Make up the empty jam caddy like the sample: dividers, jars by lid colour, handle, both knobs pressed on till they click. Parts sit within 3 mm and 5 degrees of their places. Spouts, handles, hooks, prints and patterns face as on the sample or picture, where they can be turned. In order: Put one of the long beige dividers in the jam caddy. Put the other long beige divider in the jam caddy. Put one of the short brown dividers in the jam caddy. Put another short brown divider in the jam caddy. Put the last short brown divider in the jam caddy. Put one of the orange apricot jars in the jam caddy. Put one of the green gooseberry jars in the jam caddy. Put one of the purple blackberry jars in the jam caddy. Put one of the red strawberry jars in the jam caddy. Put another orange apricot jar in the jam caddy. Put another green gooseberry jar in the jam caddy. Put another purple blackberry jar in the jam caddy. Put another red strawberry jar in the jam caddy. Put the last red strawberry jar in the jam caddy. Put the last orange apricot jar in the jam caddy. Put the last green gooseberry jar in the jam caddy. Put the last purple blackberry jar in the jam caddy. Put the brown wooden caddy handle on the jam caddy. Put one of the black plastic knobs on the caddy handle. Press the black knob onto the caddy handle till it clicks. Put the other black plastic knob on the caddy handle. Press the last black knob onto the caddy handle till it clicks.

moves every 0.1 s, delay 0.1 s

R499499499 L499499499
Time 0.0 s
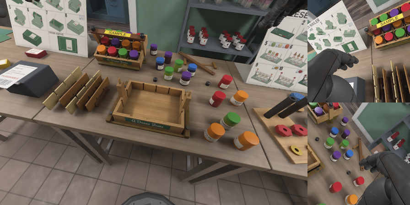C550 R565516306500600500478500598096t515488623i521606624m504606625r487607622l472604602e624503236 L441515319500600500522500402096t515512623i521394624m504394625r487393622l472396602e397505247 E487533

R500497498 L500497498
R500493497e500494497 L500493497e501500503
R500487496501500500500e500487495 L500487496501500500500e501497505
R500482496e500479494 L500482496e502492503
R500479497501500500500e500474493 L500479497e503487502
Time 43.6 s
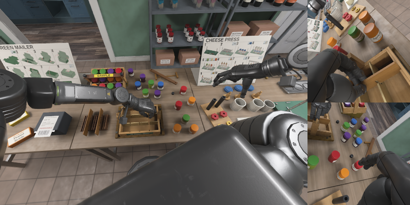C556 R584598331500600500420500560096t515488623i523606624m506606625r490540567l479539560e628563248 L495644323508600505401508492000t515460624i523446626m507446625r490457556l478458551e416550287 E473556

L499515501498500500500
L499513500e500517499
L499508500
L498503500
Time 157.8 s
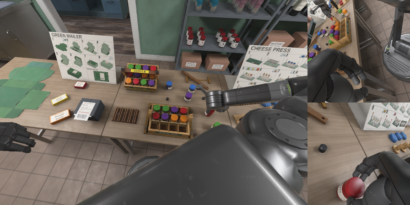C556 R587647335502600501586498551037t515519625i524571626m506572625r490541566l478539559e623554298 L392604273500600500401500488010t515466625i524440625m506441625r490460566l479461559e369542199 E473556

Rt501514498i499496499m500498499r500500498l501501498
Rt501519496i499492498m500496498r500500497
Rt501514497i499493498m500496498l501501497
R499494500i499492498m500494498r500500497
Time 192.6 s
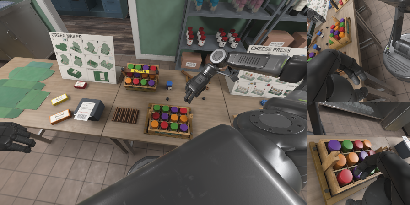C556 R556627343498600499415497448047t515516625i524578626m506578625r490540566l479539560e619554304 L392604273500600500401500488010t515466625i524440625m506441625r490460566l479461559e369542199 E473556

R511499527500533500500
R510499527501533500500
R510500528501534500500
R510500528500534500500
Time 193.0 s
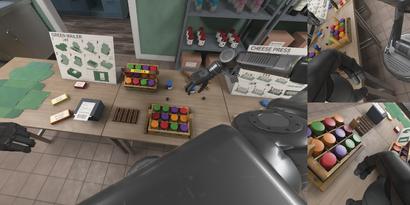C556 R560627354497600500400497493047t515516625i524578626m506578625r490540566l479539560e621551300 L392604273500600500401500488010t515466625i524440625m506441625r490460566l479461559e369542199 E473556

R510499528500533500500
R509499528501533500500
R510499528501533500500
R510499527501533500500
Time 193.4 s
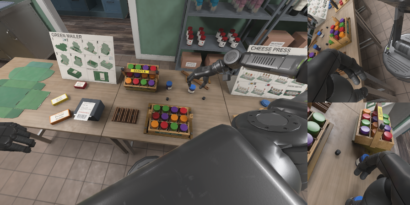C556 R564627366497600501408497540047t515516625i524578626m506578625r490540566l479539560e623549297 L392604273500600500401500488010t515466625i524440625m506441625r490460566l479461559e369542199 E473556

R509499528501533500500
R509500528500534500500
R509501528500533500500
R509502527500533500500
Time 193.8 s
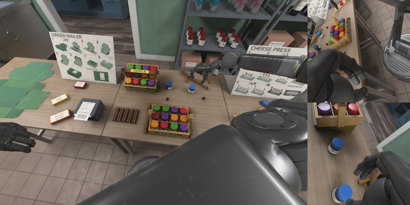C556 R569628377498600502436497577047t515516625i524578626m506578625r490540566l479539560e622549298 L392604273500600500401500488010t515466625i524440625m506441625r490460566l479461559e369542199 E473556

R509503527500533499500
R510504528501534499500
R510505529501534499500
R510507528501534499500e487515521
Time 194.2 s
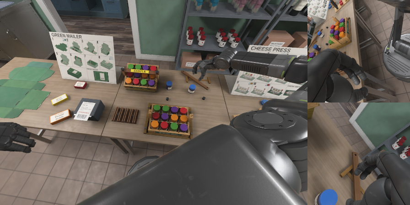C556 R573629388499600503477497597047t515516625i524578626m506578625r490540566l479539560e620552302 L392604273500600500401500488010t515466625i524440625m506441625r490460566l479461559e369542199 E473556

R510509527500534499500e483515524
R509510527500535499500
R508515525500535499500
R508517522500534499500
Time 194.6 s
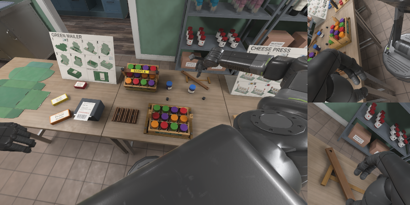C556 R577634401500600503531497595047t515516625i524578626m506578625r490540566l479539560e611561314 L392604273500600500401500488010t515466625i524440625m506441625r490460566l479461559e369542199 E473556

R507521518500533499500
R505524514500531499500
R503525508500525499500
R501522504500517499500
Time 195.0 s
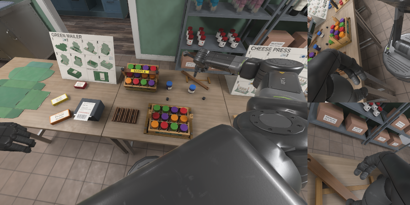C556 R580643407502600502564497577047t515516625i524578626m506578625r490540566l479539560e603568321 L392604273500600500401500488010t515466625i524440625m506441625r490460566l479461559e369542198 E473556

R501513501500509499500
hold
R501500499
hold
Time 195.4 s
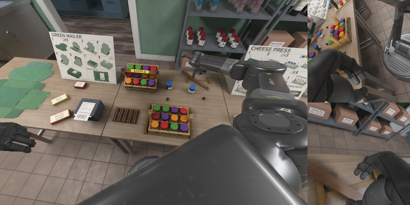C556 R580648407503600502573497568047t515516625i524578626m506578625r490540566l479539560e597572324 L392604273500600500401500488010t515466625i524440625m506441625r490460566l479461559e369542198 E473556

hold
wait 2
R499498499
hold
hold
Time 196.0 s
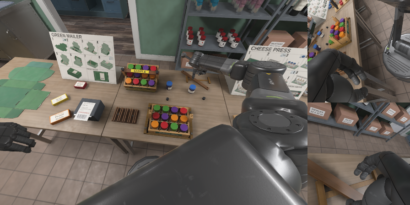C556 R580648407503600502573497569047t515516625i524578626m506578625r490540566l479539560e597572324 L392604273500600500401500488010t515466625i524440625m506441625r490460566l479461559e369542198 E473556

hold
R496507503t500505500i500494500m500495500
R493516506
R494521505t500505500m500495500
R498518502501500500500t500504499i500497499m500498499l500500499
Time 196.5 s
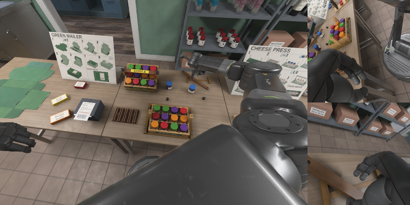C556 R578651409503600502573497569039t515519625i524574626m506574625r490540566l479539560e594574326 L392604273500600500401500488010t515466625i524440625m506441625r490460566l479461559e369542199 E473556

R500510500t500501500i500499500m500499500l500501500
Rl500501500
R501499499l500500501
hold
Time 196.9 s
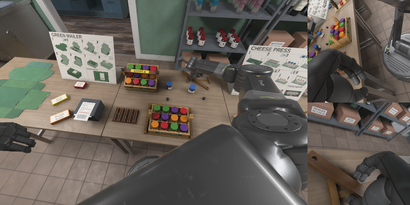C556 R578656409503600502573496569035t515522625i524571626m506572625r490540566l479539560e592577326 L392604273500600500401500488010t515466625i524440625m506441625r490460566l479461559e369542198 E473556

Rl500499500
hold
Rt500503500i500496500m500497500
Rt500506500i500494500m500495500
Ri500494500m500495500
Rt500505500i500494500m500495500
Rt500505500i500494500m500495500
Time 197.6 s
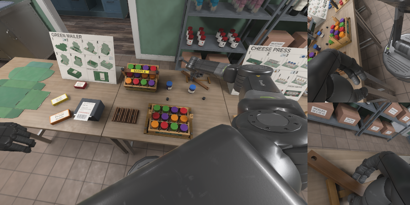C556 R578656409503600502573496569025t515527625i524566626m506567625r490540566l478539560e592577326 L392604273500600500401500488010t515466625i524440625m506441625r490460566l479461559e369542198 E473556

Rt500505500i500494500m500495500
Rt499500500i500499500m500495500
Rt500504499i499495499m500498499
Rt501513496i499492497m500495497r500500498l501501498
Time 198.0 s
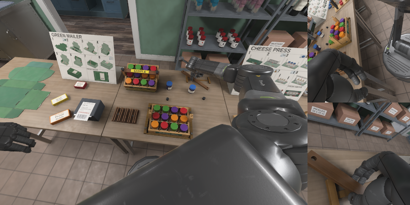C556 R578656409503600503573496569021t515527625i524563626m506563626r490540566l478539560e592577326 L392604273500600500401500488010t515466625i524440625m506441625r490460566l479461559e369542198 E473556

Rt502521493i498489496m499493496r500500497
R500497499t502523492i498489496m499492496l501501497
R500488499t502522493i498489496m499491497r500500497
R500477499500498500500r500500497l500500498
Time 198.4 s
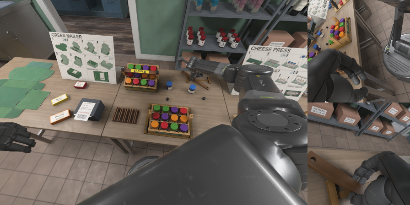C556 R578656409503600502573496569018t515530624i523562626m506563625r490540563l479540557e593576326 L392604273500600500401500488010t515466625i524440625m506441625r490460566l479461559e369542198 E473556

R500469499500492500500i499488496l500500498
R500465499500485500500r500500497l500500498e521478492
R499465497500476500500
R497467493500470500500m500491496r500501497l500501498
